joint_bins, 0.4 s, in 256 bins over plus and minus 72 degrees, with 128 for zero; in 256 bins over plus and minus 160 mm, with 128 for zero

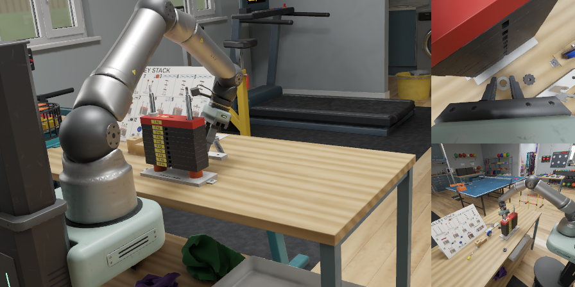R joints -17 52 -13 80 27 75 24, 558 155 856, -41 23 -88, 49 87 0, 28. Torso joints 499. Base. Camera -554 -801 1294, 74 61 -28, 61 -79 -9

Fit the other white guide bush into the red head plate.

128 123 128 112 125 147 135 0 128 128 128 128
